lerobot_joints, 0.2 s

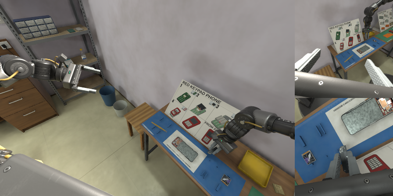R joints 79 28 -116 77 -57 13 -173, 514 -236 82, -19 19 -96, 73 68 -1, 18. L joints 20 82 -14 103 -43 40 -135, 498 414 424, 43 -82 -38, -90 -35 -26, 110. Torso joints 838. Camera 128 26 776, 68 23 -70, 32 -95 0
{"right_j1.pos": 79.3, "right_j2.pos": 28.3, "right_j3.pos": -115.6, "right_j4.pos": 77.1, "right_j5.pos": -56.5, "right_j6.pos": 12.7, "right_j7.pos": -172.6, "right_grip.pos": 16, "left_j1.pos": 20.3, "left_j2.pos": 82.4, "left_j3.pos": -13.9, "left_j4.pos": 102.7, "left_j5.pos": -43.1, "left_j6.pos": 39.9, "left_j7.pos": -134.5, "left_grip.pos": 100, "t1.pos": 838.4}

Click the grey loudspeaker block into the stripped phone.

{"right_j1.pos": 82.5, "right_j2.pos": 19.7, "right_j3.pos": -130.0, "right_j4.pos": 73.1, "right_j5.pos": -44.8, "right_j6.pos": 24.2, "right_j7.pos": -172.7, "right_grip.pos": 14, "left_j1.pos": 20.2, "left_j2.pos": 82.4, "left_j3.pos": -13.8, "left_j4.pos": 102.7, "left_j5.pos": -43.0, "left_j6.pos": 39.9, "left_j7.pos": -134.5, "left_grip.pos": 100, "t1.pos": 838.2}
